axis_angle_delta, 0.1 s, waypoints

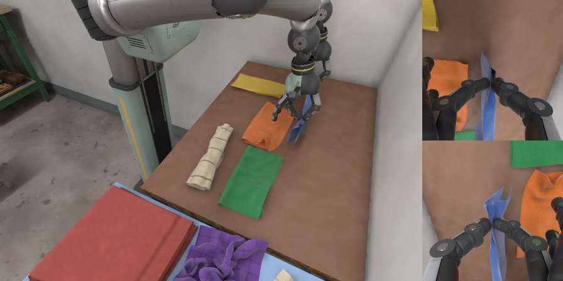R 534 -12 944, 21 -1 -98, -98 -1 -21, 0, tips 0 -10 145, 23 78 145, 0 7 147, -23 78 145. L 532 209 945, 21 1 -98, 98 0 21, 0, tips 0 7 145, 23 -78 145, 0 -11 146, -23 -79 145. Base. Camera 565 -669 1429, -33 63 -70, 89 45 -2

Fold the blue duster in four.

right position: 2.0 0.0 -2.5; rotation: -0.13 -0.18 0.97 0.1; thumb: 0.0 1.7 -0.8; index: 0.0 0.0 0.0; middle: 0.0 -2.5 -1.4; ring: 0.0 0.0 0.0
left position: 2.0 -0.1 -2.5; rotation: -0.71 -0.38 -0.59 0.1; thumb: 0.0 -1.3 -0.6; index: 0.0 0.0 0.0; middle: 0.0 1.9 -0.9; ring: 0.0 -0.1 0.0
base: 0.0 0.0 0.0
